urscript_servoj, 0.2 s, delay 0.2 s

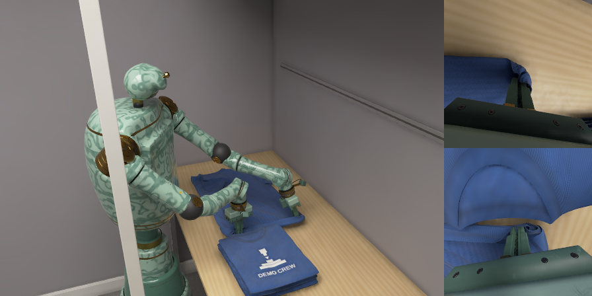R joints 49 -7 -78 61 73 -99 146, 391 77 27, 0 -1 -100, -75 -67 1, 3. L joints 49 5 -26 37 38 -70 57, 630 203 35, 34 -2 -94, 39 -91 16, 4. Torso joints 427. Base. Camera 653 -1358 1072, -20 89 -41, 98 20 -4
servoj([0.8472, -0.1271, -1.3696, 1.0684, 1.2804, -1.7361, 2.5488]) # right
rq_move(248) # right
servoj([0.8639, 0.0792, -0.4569, 0.6443, 0.6661, -1.2294, 0.9920]) # left
rq_move(245) # left
set_torso([0.427])
set_base([0.000, 0.000, 0.0000])

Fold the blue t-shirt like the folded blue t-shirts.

servoj([0.8474, -0.1287, -1.3693, 1.0641, 1.2797, -1.7340, 2.5458]) # right
rq_move(190) # right
rq_move(240) # left
set_base([0.000, 0.000, -0.0003])
